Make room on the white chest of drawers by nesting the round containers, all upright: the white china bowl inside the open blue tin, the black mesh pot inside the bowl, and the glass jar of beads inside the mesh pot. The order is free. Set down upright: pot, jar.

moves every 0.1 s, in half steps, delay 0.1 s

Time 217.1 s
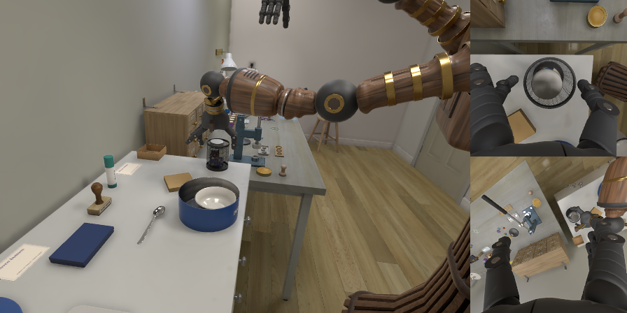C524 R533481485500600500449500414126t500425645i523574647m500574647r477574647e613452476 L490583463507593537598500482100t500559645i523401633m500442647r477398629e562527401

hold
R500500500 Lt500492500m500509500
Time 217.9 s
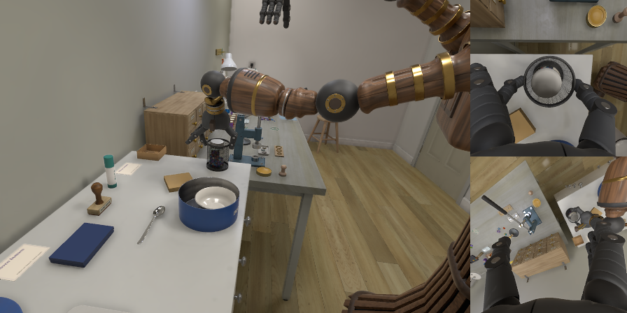C524 R533481485500600500449500414126t500425645i523574647m500574647r477574647e613451475 L490582463507593537598500482074t500549645i523401633m500457647r477398629e562526401

Lt500495500i500499499m500514499r500505504
Lt500489500i500502502m500524497r500506505
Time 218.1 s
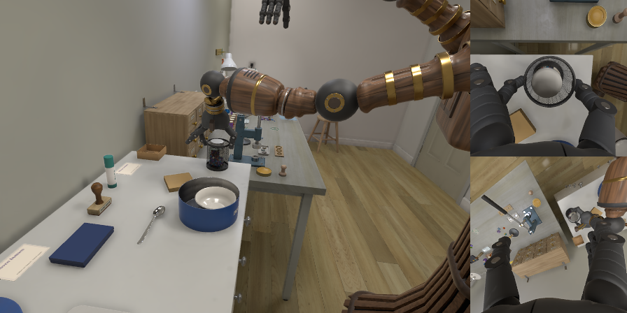C524 R533481485500600500449500414126t500425645i523574647m500574647r477574647e613451475 L490582463507593537598500482075t500549645i523402633m500456647r477398629e562526401

Lt500487499i500504503m500523496r500506505
L500492498t500482498i500505504m500525495r500506505
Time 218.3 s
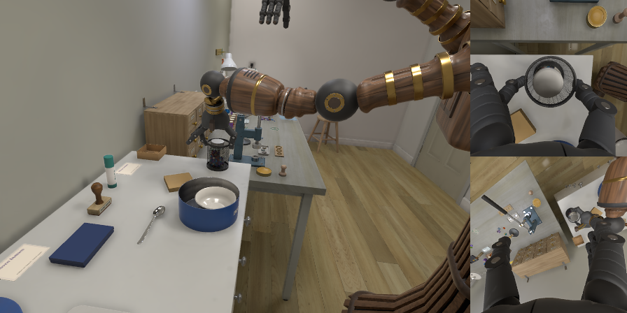C524 R533481485500600500449500414126t500425645i523574647m500574647r477574647e613451475 L490582463507593537598500482073t500549645i523403634m500459647r477401632e562526401

L500482496i500505504m500525495r500507505
R500498498 L501464494i500505504r500507505
